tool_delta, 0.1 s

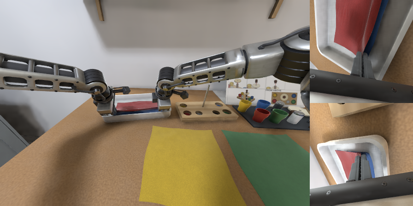R 27 291 436, -6 86 50, 11 50 -86, 2. L -198 292 406, -6 87 49, 12 49 -86, 2. Base. Head -7 31. Camera 325, 0 52 85, 100 0 0

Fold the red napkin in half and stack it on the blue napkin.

R500500500500500500516 L500500500500500500516 B500500500
